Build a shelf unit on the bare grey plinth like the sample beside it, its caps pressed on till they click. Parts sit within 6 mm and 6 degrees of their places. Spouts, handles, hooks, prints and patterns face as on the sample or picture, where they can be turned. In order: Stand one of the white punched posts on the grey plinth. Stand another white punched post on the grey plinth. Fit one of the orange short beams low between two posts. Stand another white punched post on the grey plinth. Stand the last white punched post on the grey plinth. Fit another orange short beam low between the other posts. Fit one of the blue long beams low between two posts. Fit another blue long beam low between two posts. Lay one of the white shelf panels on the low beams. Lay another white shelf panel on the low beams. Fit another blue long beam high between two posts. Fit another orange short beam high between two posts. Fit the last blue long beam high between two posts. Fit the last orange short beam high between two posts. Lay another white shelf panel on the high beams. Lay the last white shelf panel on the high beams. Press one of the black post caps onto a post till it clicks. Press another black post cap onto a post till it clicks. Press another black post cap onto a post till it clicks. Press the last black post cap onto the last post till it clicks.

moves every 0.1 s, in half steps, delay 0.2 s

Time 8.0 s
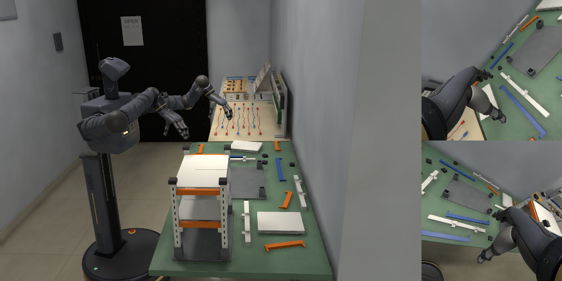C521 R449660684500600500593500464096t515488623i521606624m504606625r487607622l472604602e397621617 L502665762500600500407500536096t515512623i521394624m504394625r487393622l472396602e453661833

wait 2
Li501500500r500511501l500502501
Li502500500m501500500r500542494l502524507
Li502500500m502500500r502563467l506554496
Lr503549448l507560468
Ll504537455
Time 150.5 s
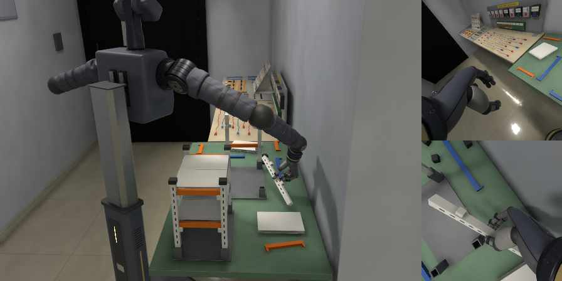C521 R563702647424564509560564548015t515533624i524563625m507563625r490543556l478542551e539611584 L393632773525597491457503410040t515481625i524426625m506425625r490460566l478461560e307599707

R455468497526484522500
R451468500528484522500
R451468500528484522500
R449468500527486520500
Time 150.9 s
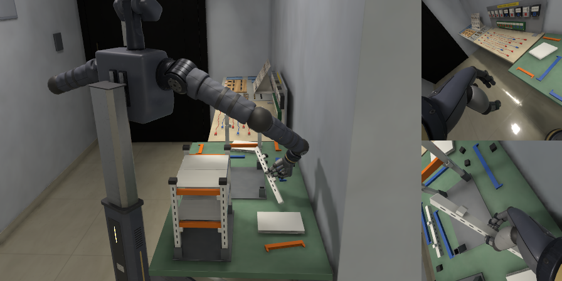C521 R553695647413549510542561567015t516533624i524563625m506563625r490543556l478542551e537612581 L393632773525597491457503410040t515481625i524426625m506425625r490460566l478461560e307599707

R447470500527486520500
R445470501529486520500
R441470501531486517500
R438470502529486518500e490506487
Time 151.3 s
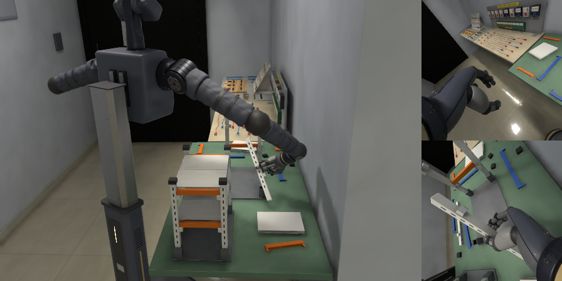C521 R541688647406534510526550582015t516533624i524563625m506563625r490543556l478542551e534614578 L393632773525597491457503410040t515481625i524426625m506425625r490460566l478461560e307599707

R436470502529488518500e490508489
R432470503531490519500e483514484
R428472504531490519500t501514496m500493497e473526480
R430472503531492517500e464536479
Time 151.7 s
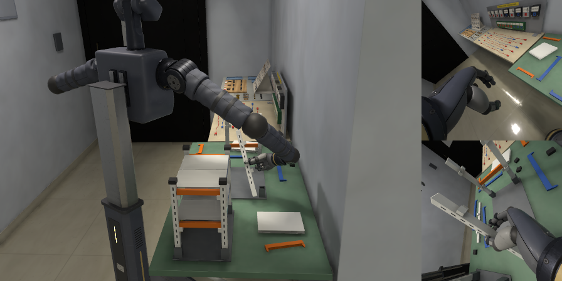C521 R528682647403521508515534593015t516533624i524563625m506563625r490543556l478542551e531616574 L393633773525597491457503410040t515481625i524426625m506425625r490460566l478461560e307599707

R434472503533494517500e456540481
R439472502531498517500e457538483
R450474502529500516500e457536487
R464480500522500511500e466528489
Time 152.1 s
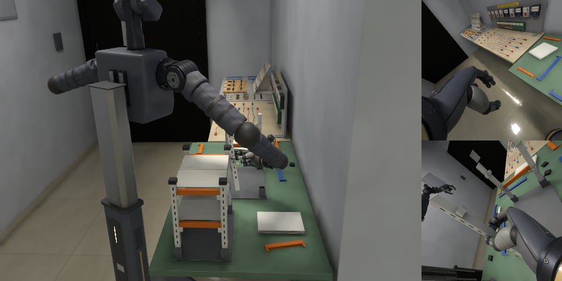C521 R514675648400507507507513599015t515533624i524563625m506563625r490543556l478542551e523624570 L393632773525597491457503410040t515481625i524426625m506425625r490460566l478461560e307599707

R475486498515500508500e475520494
R486496500509500505500e482516499
R494504501e486514502
R498506500
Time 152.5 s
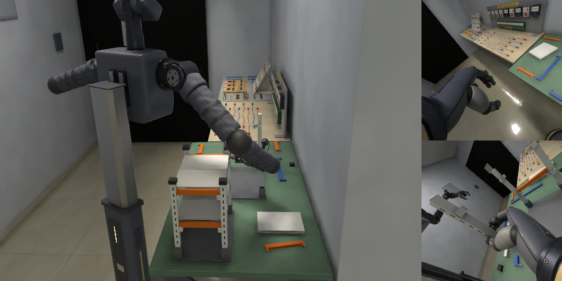C521 R508672648400500507507500600015t515533624i524563625m506563625r490543556l478542551e517629569 L393632773525597491457503410040t515481625i524426625m506425625r490460566l478461560e307599707

hold
hold
hold
R498502498500502502500
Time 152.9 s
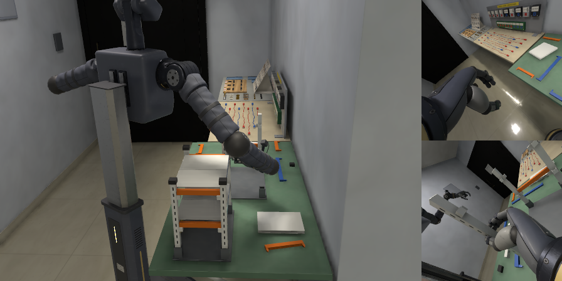C521 R507673648400500507507500600015t515533624i524563625m506563625r490543556l478542551e516630569 L393632773525597491457503410040t515481625i524426625m506425625r490460566l478461560e307599707

R500506498
R500512498501504504500
R500514498499504504500e486514504
R498514498e483516505
R500512498e487514508
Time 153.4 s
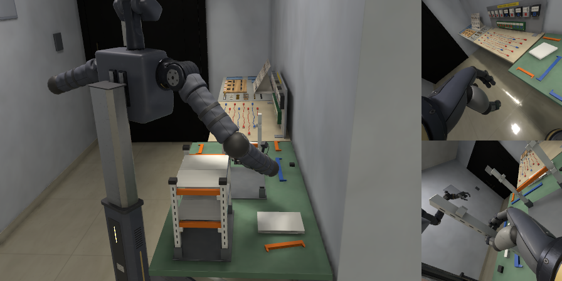C521 R507675647400498509509500600015t515533624i524563625m506563625r490543556l478542551e514632570 L393632773525597491457503410040t515481625i524426625m506425625r490460566l478461560e307599707

R500510498
R500508500
hold
hold
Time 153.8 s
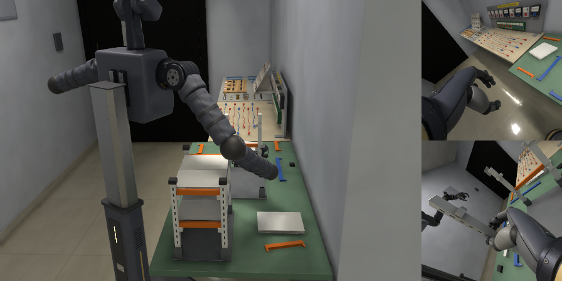C521 R507677647401498510510501600015t515533624i524563625m506563625r490543556l478542551e512634571 L393632773525597491457503410040t515481625i524426625m506425625r490460566l478461560e307599707

R500500500
hold
R500500500
R500506500
R500514500
R500522500
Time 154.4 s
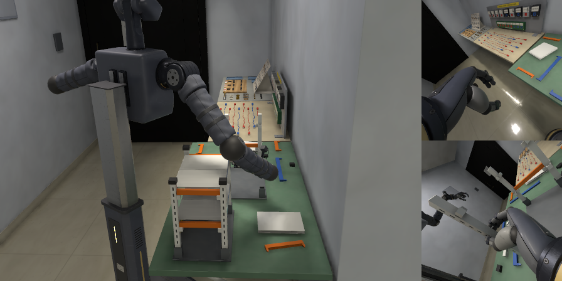C521 R507678647401498510510501600015t515533624i524563625m506563625r490543556l478542551e512635572 L393632773525597491457503410040t515481625i524426625m506425625r490460566l478461560e307599707

R500528500
R500530500
R500528500
R498520500t503514495i499492497
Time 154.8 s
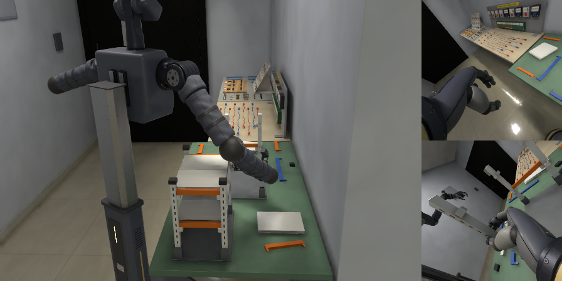C521 R507684647401497510510501600015t515533624i524563625m506563625r490543556l478542551e511637576 L393632773525597491457503410040t515481625i524426625m506425625r490460566l478461560e307599707

R498510500
R500504500
hold
hold
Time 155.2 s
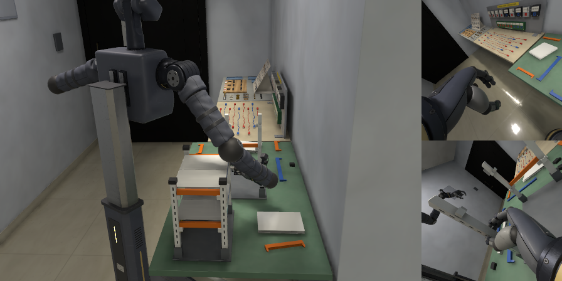C521 R507687647401497510510501600015t515532624i524562625m506563624r490543556l478542551e511639578 L393633773525597491457503410040t515481625i524426625m506425625r490460566l478461560e307599707

Rt502511497i499495498m499495498
Rt501504499i500498499m500498499
Rt500499500i500501500m500501500
Rt500498500i500502500m500502500
Rt500497500i500503500m500503500
Rt500496500i500504500m500504500
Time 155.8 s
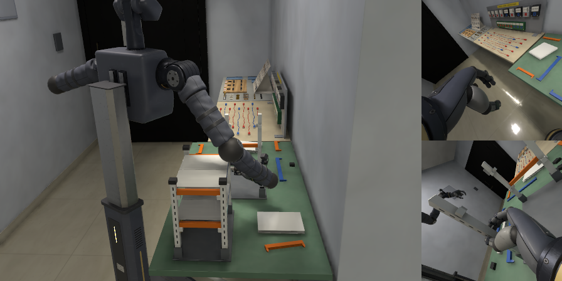C521 R507687647401498510510501600019t515530624i524564625m506564624r490543556l478542551e511639578 L393633773525597491457503410040t515481625i524426625m506425625r490460566l478461560e307599707

Rt500490500i500508500m500508500r500498504l500499504
Ri500507501m500507501r500499503l500499503
Ri500505501m500505501r500498506l501498505
Rr500499504l500500503
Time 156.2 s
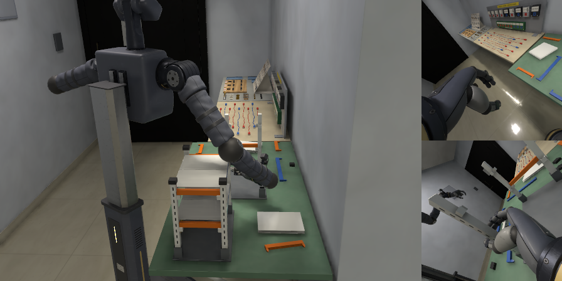C521 R507687647401498510510501600035t515522624i524572625m506572625r490542559l478541553e511639578 L393633773525597491457503410040t515481625i524426625m506425625r490460566l478461560e307599707

Rm500501500r500500504l500501503
Rr500500502l500500502
Rr500500502
Rr500500502
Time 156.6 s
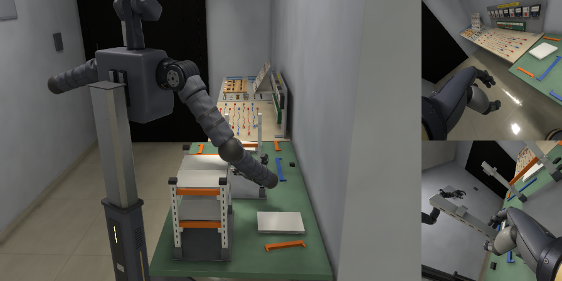C521 R507687647401498510510501600039t515520624i524574626m506574625r490541564l478541557e511639578 L393632773525597491457503410040t515481625i524426625m506425625r490460566l478461560e307599707

Rr500500502l501500501
hold
R502500500r500499501
R504500499l500499501
R510498498
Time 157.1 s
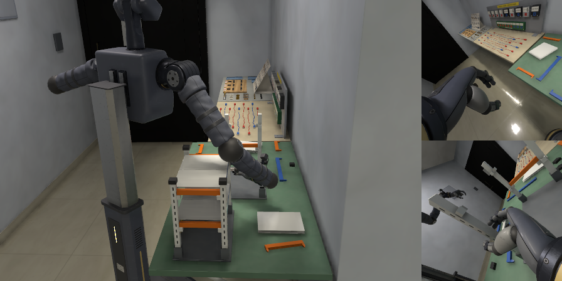C521 R507687647401498510510501600039t515520624i524574626m506574625r490541566l479540559e511639578 L393632773525597491457503410040t515481625i524426625m506425625r490460566l478461560e307599707

R520496497
R529490493500502498500
R535484490497504494500
R536472486494508489500
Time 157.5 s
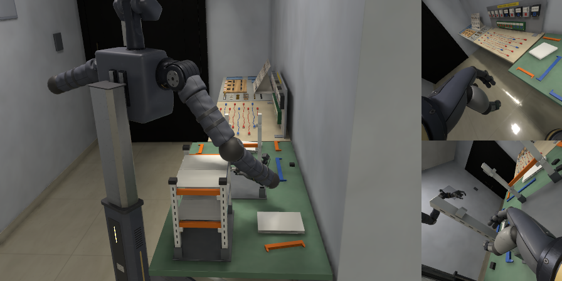C521 R511686647401498511510501599039t515520624i524574626m506574625r490540566l478539559e512638579 L393633773525597491457503410040t515481625i524426625m506425625r490460566l478461560e307599707

R535456480493512483500
R530440475490514477500e518432412
R528426471488516478500e513418407
R526416472488516478500e500416411
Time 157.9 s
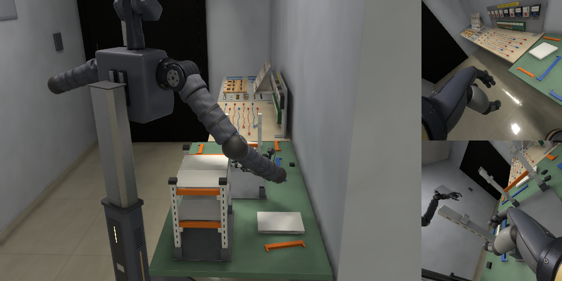C521 R519678643402511518519505598039t515520624i524574626m506574625r490540566l478539559e516629566 L393633773525596491457503410040t515481625i524426625m506425625r490460566l478461560e307599707

R524414474488516476500e487422419
R524414474488516474500e486416425
R523412476488516474500e488410435
R521412480488514474500e471438446
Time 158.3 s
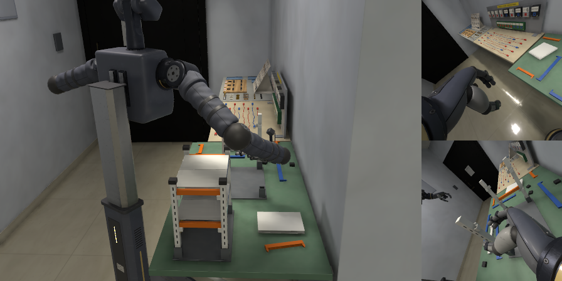C521 R524662638408529527530509595039t515520624i524574626m506574625r490540566l478539559e514610548 L393632773525597491457503410040t515481625i524426625m506425625r490460566l478461560e307599707

R521416480488512474500e453476457
R521420480488514476500e446498466
R521420480488512478500e454508477
R519426481488510478500e462518488
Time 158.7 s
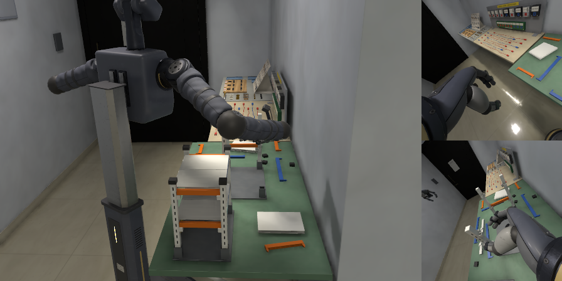C521 R530643633421552533544511589039t515520624i524574626m506574625r490540566l478539559e506602538 L393632773525596491457503410040t515481625i524426625m506425625r490460566l478461560e307599707

R518434483489510480500e471528499
R514444488489510483500e480530503
R511454490489508483500e489526506
R507468493492506485500e493516505
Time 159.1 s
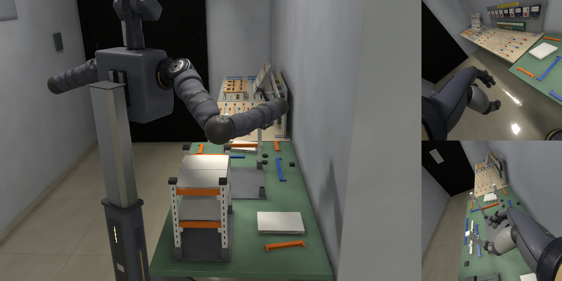C521 R534630630432565533552511585039t515520624i524574626m506574625r490540566l478539559e499607537 L393633773525597491457503410040t515481625i524426625m506425625r490460566l478461560e307599707

R504482497494504489500e496506501
R500494498497502494500
R498498500498500498500
R500500500
